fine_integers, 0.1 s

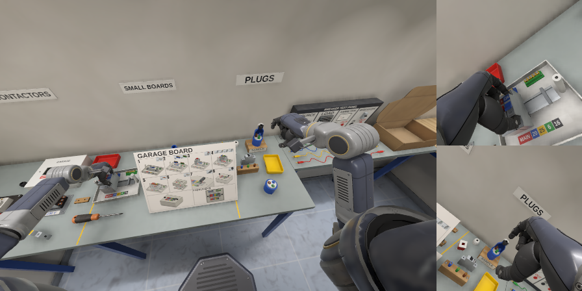R 464 -288 347, 38 6 -92, 91 14 38, 40, tips 15 9 124, 15 84 125, 6 44 74, -10 41 66, -22 40 59. L 557 458 75, -2 1 -100, -100 -8 2, 26, tips 14 -17 124, 14 -72 124, 6 -45 62, -10 -43 56, -22 -42 51. Base. Camera 105 -15 725, 67 -10 -74, -15 -99 0
46384,-28822,34733,18574,21632,4297,4000,1498,886,12403,1466,8422,12532,623,4351,7404,-984,4067,6551,-2167,3959,5906,55679,45831,7525,23066,-21220,-332,2610,1356,-1745,12415,1427,-7210,12378,637,-4501,6222,-977,-4317,5601,-2196,-4166,5060,0,0,0

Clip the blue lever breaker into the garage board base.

46659,-28640,34708,18586,21651,4253,4007,1500,876,12402,1541,8496,12580,624,4352,7414,-987,4070,6486,-2143,3923,5826,55304,45658,6523,22812,-21041,-701,1122,1524,-3128,12210,1622,-5980,12234,637,-4503,6214,-987,-4337,5594,-2128,-4087,5126,-17,0,4
